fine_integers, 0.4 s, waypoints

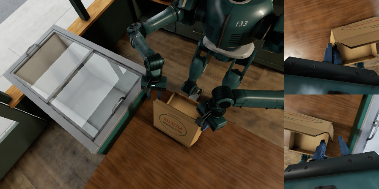R 554 -123 1067, 31 6 -95, 47 -88 10, 36. L 559 131 1052, 33 -5 -94, -46 -88 -11, 2. Base. Camera 772 148 1800, -24 -40 -88, -57 80 -20
55368,-12316,106691,29836,7664,5064,3595,55907,13063,105235,-29692,7542,-5255,201,0,0,0

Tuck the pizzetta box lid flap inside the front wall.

54740,-12968,109611,33614,2129,1792,3595,55923,13068,105214,-29678,7520,-5314,0,0,0,0
